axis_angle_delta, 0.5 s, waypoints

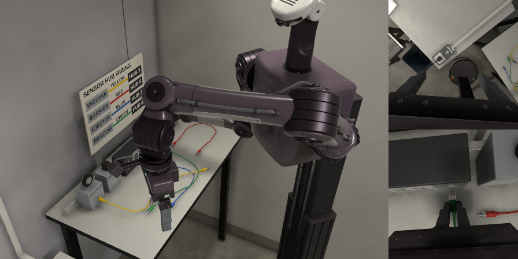R 340 -594 49, 24 -25 -94, -72 -70 0, 13. L 527 227 500, 0 0 -100, 0 -100 0, 110. Base. Camera 652 844 1146, -26 -78 -57, -95 32 0

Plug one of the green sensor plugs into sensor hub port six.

right position: 1.1 -1.0 0.1; gripper: 0.0
left position: 0.0 0.0 0.0; rotation: -0.57 -0.82 0.05 0.1
base: 0.0 0.0 0.0
